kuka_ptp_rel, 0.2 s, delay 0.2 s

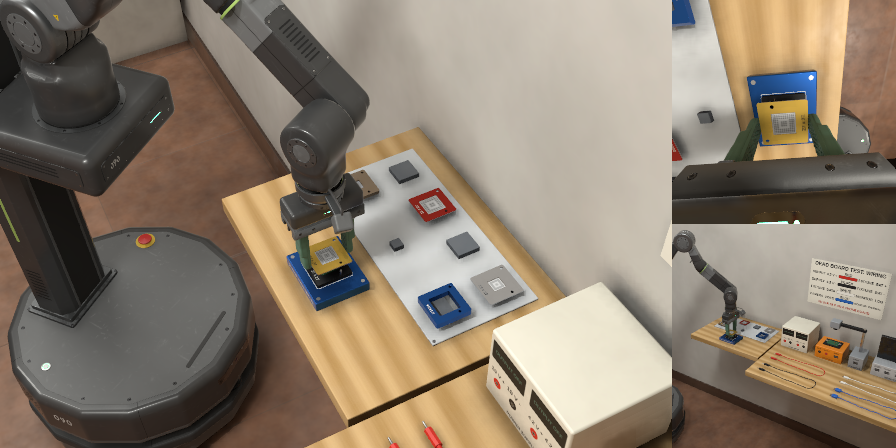R joints 8 54 77 0 50 32, 607 -141 57, 0 0 -100, -64 -77 0, 58. Torso joints 477. Camera 1037 -925 1054, -32 61 -72, 91 41 -5

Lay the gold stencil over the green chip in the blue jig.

PTP_REL {A1 -0.04, A2 0.04, A3 0.04, A4 0.00, A5 -0.09, A6 0.04}
GRIP(52.8)
